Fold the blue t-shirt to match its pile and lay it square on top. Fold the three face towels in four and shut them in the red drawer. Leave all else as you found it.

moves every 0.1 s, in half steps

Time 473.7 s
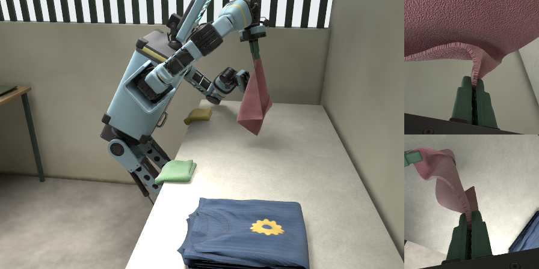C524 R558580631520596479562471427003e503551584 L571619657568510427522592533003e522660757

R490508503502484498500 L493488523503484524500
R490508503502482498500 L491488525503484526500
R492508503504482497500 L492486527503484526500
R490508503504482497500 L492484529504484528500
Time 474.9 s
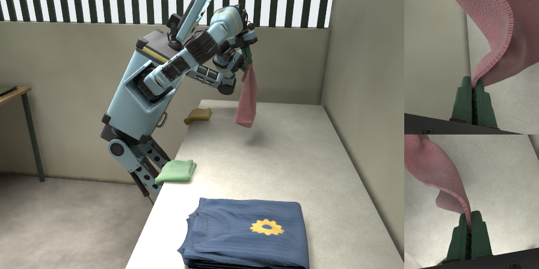C524 R552585634531595496584470454003e499556571 L563608677569558456454582535003e538638744

R489510506504482497500 L486482532503484526500e532398558
R489510506504482497500 L486480534503484526500e522400558
R488510504502484498500 L486482532503486526500e510410547
R491508505502486498500 L488482528503486526500e505422540
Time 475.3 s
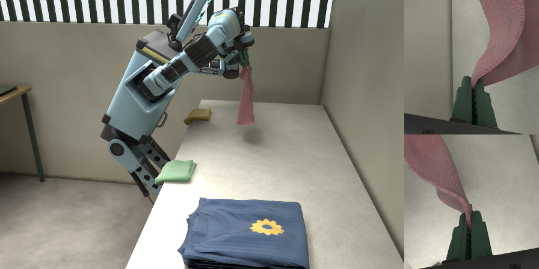C524 R549588635534594502588469464003e498558568 L560604684562571466436570531003e543617756

R491510505504486497500 L488482528503486524500e502436532
R491510505502486498500 L488482528503488522500e498442529
R490508503502486498500 L487484524503488520500e495448527
R490508503502488498500 L489484522501488520500e495456521
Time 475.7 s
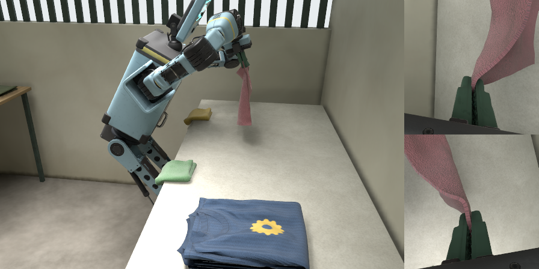C524 R547590636535593507591468473003e497560565 L557600690552581473423558525003e543604762

R492508503502488498500 L489486522502490518500e494464519
R495508505502488498500 L491486521502490516500e492462519
R495508505502490498500 L490486519502490516500e492466519
R492508503502492500500 L490486517502492516500e493470511
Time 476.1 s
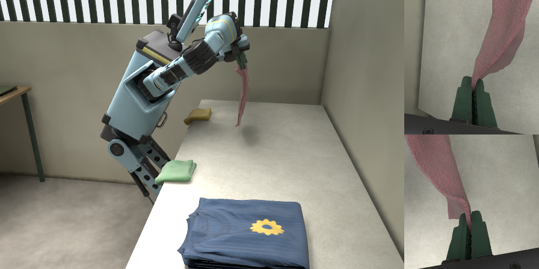C524 R546591637536593511592467479003e496563563 L555597694544587477415549520003e541596766

R492506503502492500500 L490488517502492514500e493476511
R494506503502490498500 L492490515502492512500e492474513
R497504504502492498500 L492488515502492512500e494474513
R494506503502492500500 L492488515502492512500e491478511
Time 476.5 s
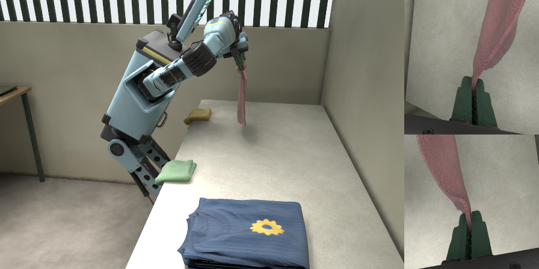C524 R544593638536592515593466485003e496564561 L553594698536591481409539515003e539590769

R494504503500492500500 L494490513501494510500e493482509
L497494506501496506500e497490504
L498498502
R500502500
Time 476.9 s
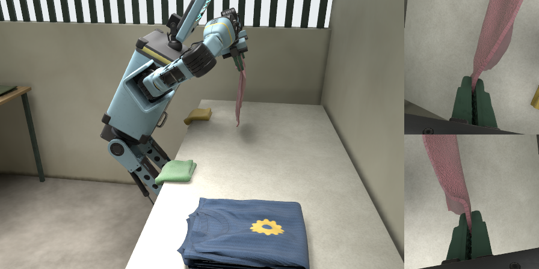C524 R543593638535592516593466488003e496565561 L552593700532593482407534512003e538588770

R500502500
hold
hold
hold
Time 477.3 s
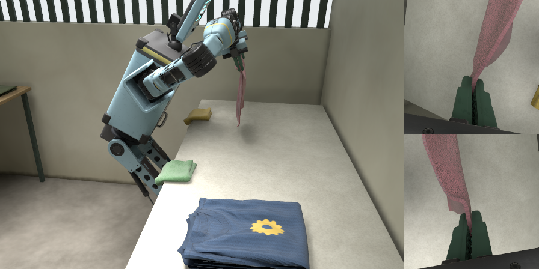C524 R543593638535592516593466488003e496565561 L552593700532593482407534512003e538588770

hold
hold
hold
hold
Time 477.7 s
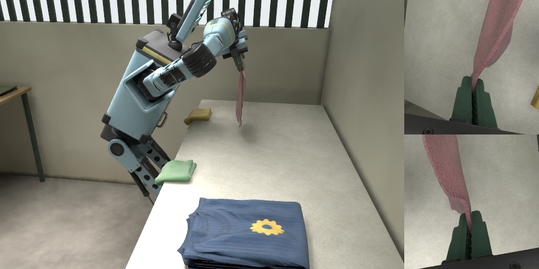C524 R543593638535592516593466488003e496565561 L552593700532593482407534512003e538588770

hold
hold
hold
hold
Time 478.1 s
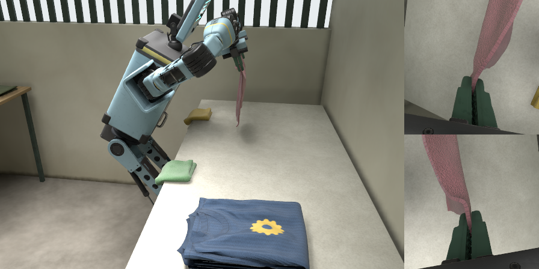C524 R543593638535592516593466488003e496565561 L552593700532593482407534512003e538588770

hold
hold
hold
hold
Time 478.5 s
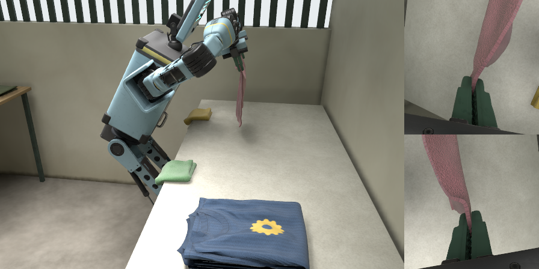C524 R543593638535592516593466488003e496565561 L552593700532593482407534512003e538588770

hold
hold
hold
hold
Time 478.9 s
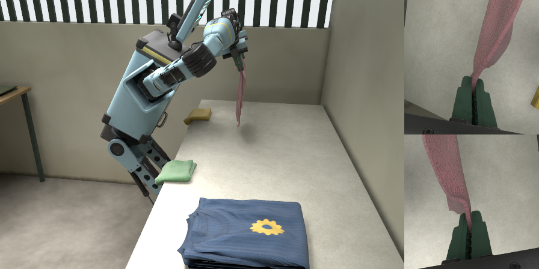C524 R543593638535592516593466488003e496565561 L552593700532593482407534512003e538588770

hold
hold
R499500496 L501500506e495498511
R499500492 L502500512e490490517
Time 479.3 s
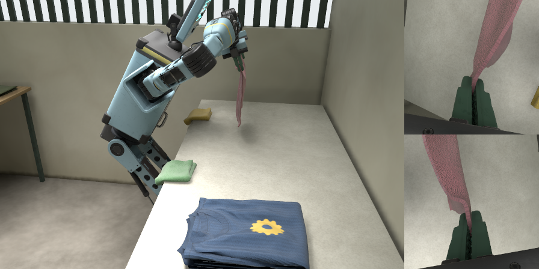C524 R543594638535592516593466488003e496565560 L552593700532593482407535512003e538588771

R499500490 L502500516e487488524
R499498490 L502498516e488490520
Le494498513
hold
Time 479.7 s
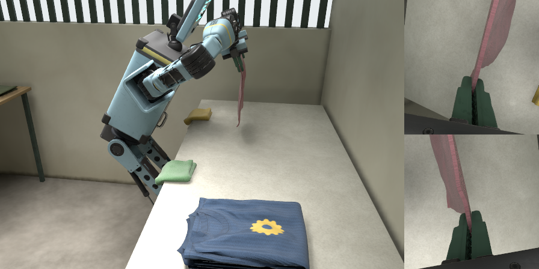C524 R543594636535592516593466488003e495566559 L552593703532593482407534512003e536586775

hold
hold
hold
hold
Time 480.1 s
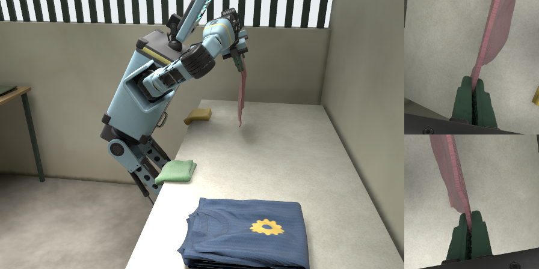C524 R543593636535592516593466488003e495566559 L552593703532593482407534512003e536586775

hold
hold
hold
hold
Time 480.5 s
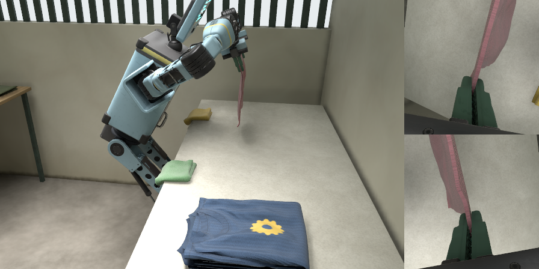C524 R543593636535592516593466488003e495566559 L552593703532593482407534512003e536586775

hold
hold
hold
B498499500
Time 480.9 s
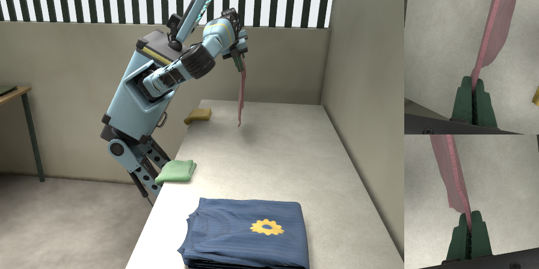C524 R543593636535592516593466488003e495566559 L552593703532593482407534512003e536586775

B492495500
R498500498 B483489500
B474482500
L492496497 B466477500
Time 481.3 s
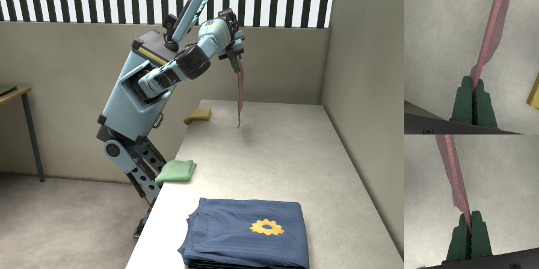C524 R539594634535592516594467488003e488566556 L548593701532593482407534512003e529586771

B460473500
B455470500
B450467500
B447465500
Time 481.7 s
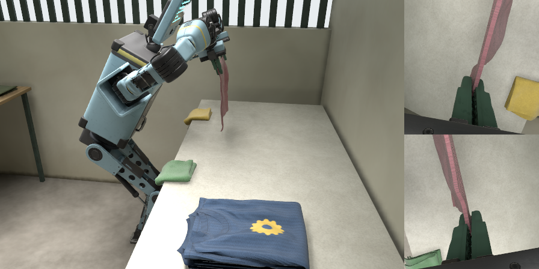C524 R519594624535592516593466488003e467566545 L528593691532593482407534512003e508586761

B447464499
B448465499
B449466500
B453468500
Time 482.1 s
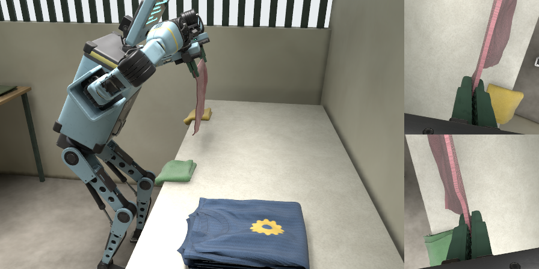C524 R491594610535592516593466488003e442566533 L499593676532593482407534512003e483586749

B458472500
B464476500
R504502501500500500500 B471481500
B479486500
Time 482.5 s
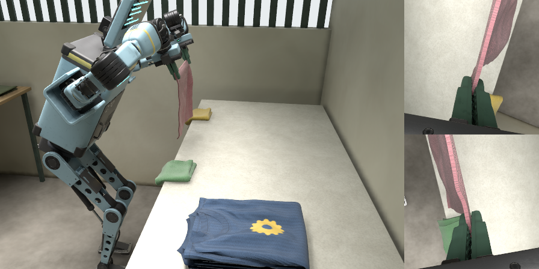C524 R474593602536592516593466488003e424566524 L483592668532593482407535512003e466586740

B487492500
R504500501
hold
hold
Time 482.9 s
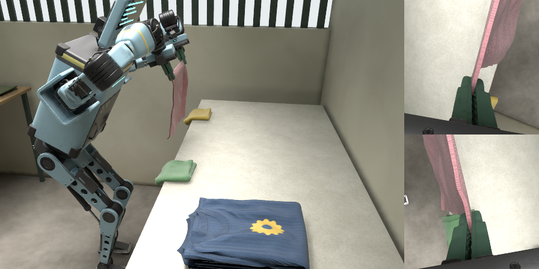C524 R469593600536592516593466488003e421566523 L478593666532593482407535512003e462586739

hold
hold
hold
hold
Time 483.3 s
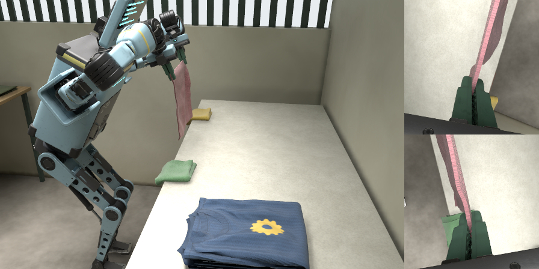C524 R469593600536592516593466488003e421566523 L478593666532593482407535512003e462586739

hold
L500500500
hold
hold
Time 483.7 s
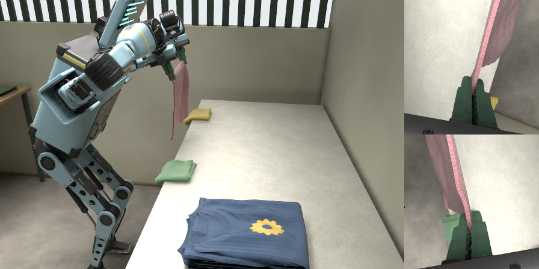C524 R469593600536592516593466488003e421566523 L478593666532593482407534512003e462586739

hold
hold
hold
hold
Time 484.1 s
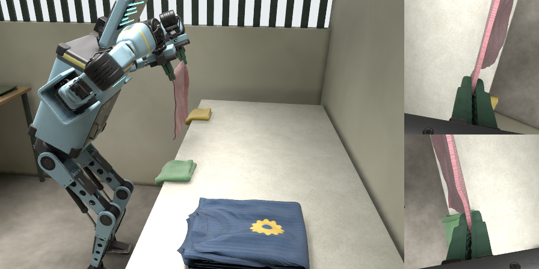C524 R469593600536592516593466488003e421566523 L478593666532593482407534512003e462586738

hold
hold
hold
hold
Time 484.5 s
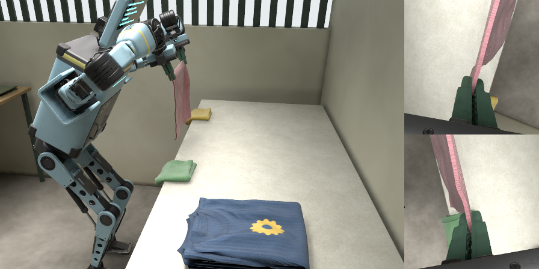C524 R469593600536592516593466488003e421566523 L478593666532593482407534512003e462586738

hold
hold
hold
hold
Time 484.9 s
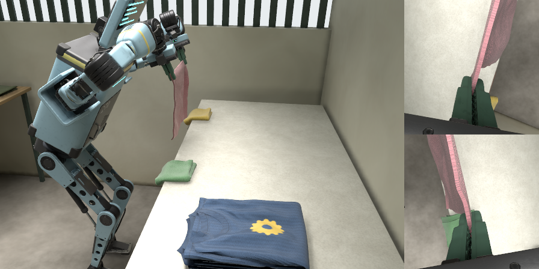C524 R469593600536592516593466488003e421566523 L478593666532593482407534512003e462586738

hold
hold
hold
hold
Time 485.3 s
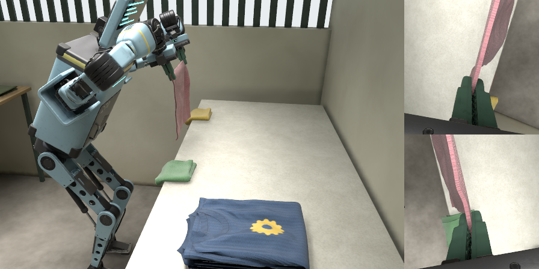C524 R469593600536592516593466488003e421566523 L478593666532593482407534512003e462586738

hold
hold
hold
hold
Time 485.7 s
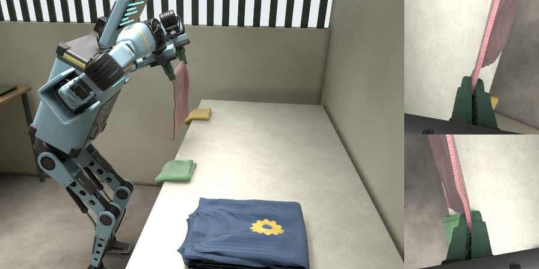C524 R469593600536592516593466488003e421566523 L478593666532593482407534512003e462586738

hold
hold
hold
hold
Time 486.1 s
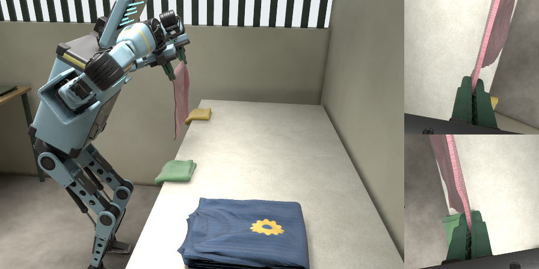C524 R469593600536592516593466488003e421566523 L478593666532593482407534512003e462586738

hold
hold
hold
hold
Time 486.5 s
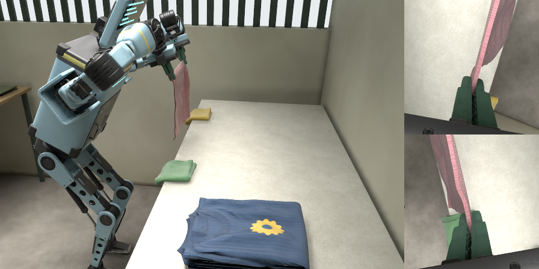C524 R469593600536592516593466488003e421566523 L478593666532593482407534512003e462586738

hold
hold
hold
hold
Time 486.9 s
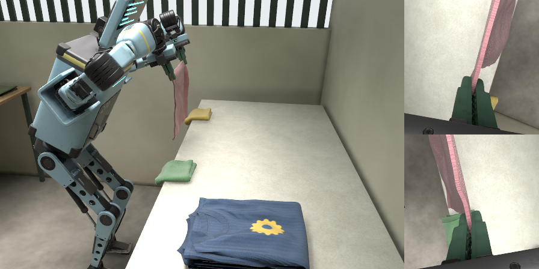C524 R469593600536592516593466488003e421566523 L478593666532593482407534512003e462586738

hold
hold
hold
hold
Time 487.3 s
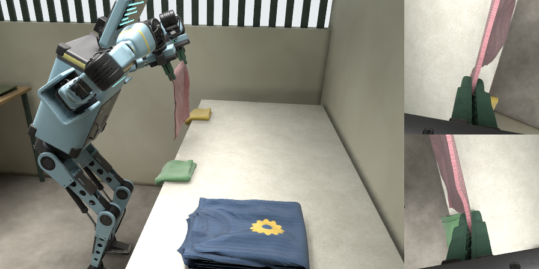C524 R469593600536592516593466488003e421566523 L478593666532593482407534512003e462586738

hold
hold
hold
hold
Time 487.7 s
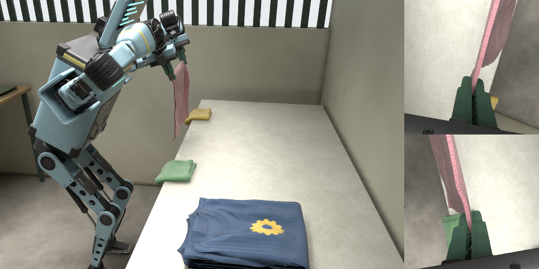C524 R469593600536592516593466488003e421566523 L478593666532593482407534512003e462586738

hold
hold
R504506501 L504504503500500502500
R511512505500500502500 L509510505501500504500e494498513
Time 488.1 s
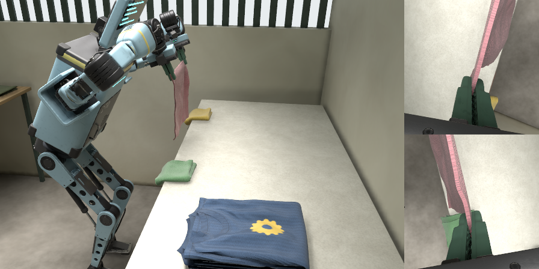C524 R470594600536592516593466488003e421566523 L479593667532593482407534512003e462586739

R513514506501500504500 L513514504e492494513
R513516506501498504500 L511514505501500504500e492494513
R513518504501498504500 L511516505501500504500e494500513
R513518504501500504500 L511516505501500504500e494500513
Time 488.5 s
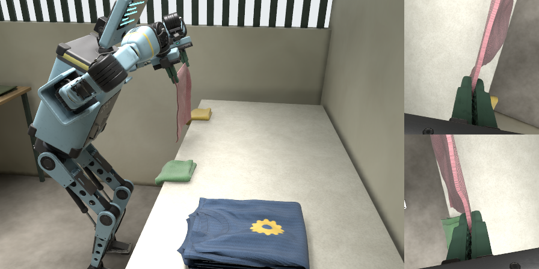C524 R472597601533593517594468488003e423567524 L481596667529594482406532512003e461585742

R513522504501500504500 L511522507501500506500e494502513
R513526504499500504500 L511524505501500506500e494502513
R510528503499500506500 L510528503501500506500e493496509
R506532501501500506500 L508530501501500506500e492496513
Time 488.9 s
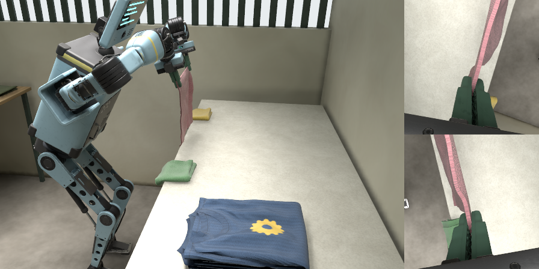C524 R475603602529594517595472488003e426569525 L484601668525595483405528513003e459585744

R504536499501498506500 L504536499501500506500e497508508
R504540497501498506500 L502540500501500508500e501516506
R506544497501500508500 L504544499501500508500
R506542499501500508500 L506542499501500508500
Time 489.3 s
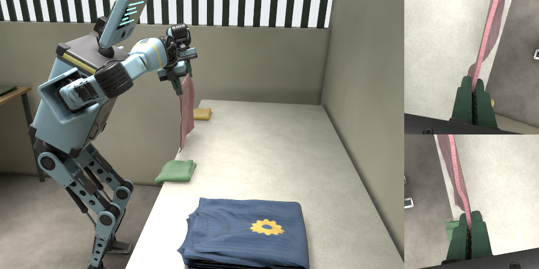C524 R476611602525595518597477488003e428573524 L484610668520596483403523513003e459588745

R512542498501500508500 L512542498501500506500
R520536497 L520538499501500506500
R526534497501500504500 L526536499
R530532496501500506500 L530532496501500504500
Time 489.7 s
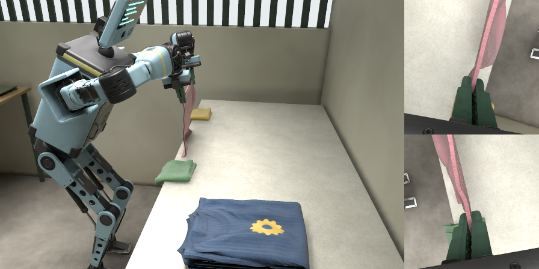C524 R480620602521596518597481488003e430578525 L489618668516597484403519513003e460593745

R530530496501500506500 L530530496501500506500
R528530496501500504500 L528528496501500506500
R526526497501500504500e512508511 L526528497501500504500
R524524495501500506500 L524524497501500504500
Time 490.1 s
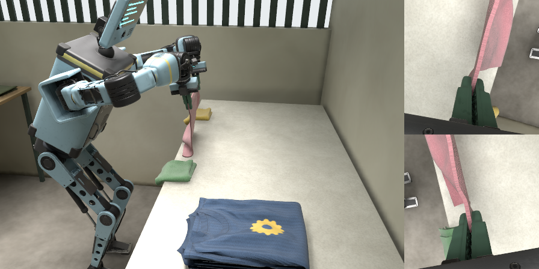C524 R486626601517597519598485488003e433582527 L495625667513598484402515513003e462596743

R524520497501500506500 L522522497501500506500
R522522497 L522520497
R520518497501500504500 L520518497501500504500
R518516496 L518516498
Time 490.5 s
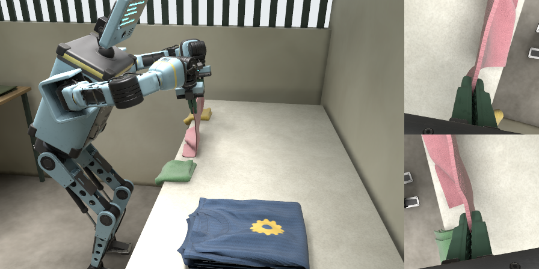C524 R491630600514597519598488488003e436584529 L499629666510598484402512513003e463598740

R516514496501500504500 L516514498501500504500
R514514498 L514514500
R514512498500500502500 L514512498502500502500
R514510498500500502500 L512510498502500502500
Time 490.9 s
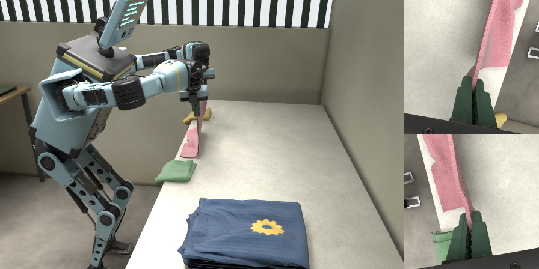C524 R494633600512597520599490488003e437586530 L502632666508599485401510513003e464600739

L508506499500500502500e501494496
hold
hold
hold
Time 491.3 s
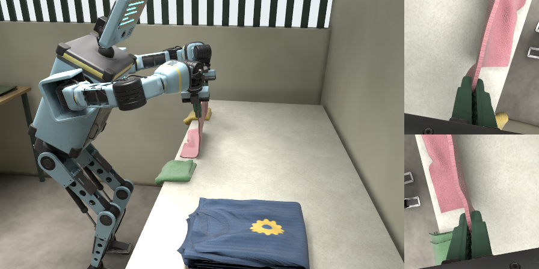C524 R495634600512597520599491488003e438587531 L504633666507599485401509513003e465599738

hold
hold
hold
R500500500
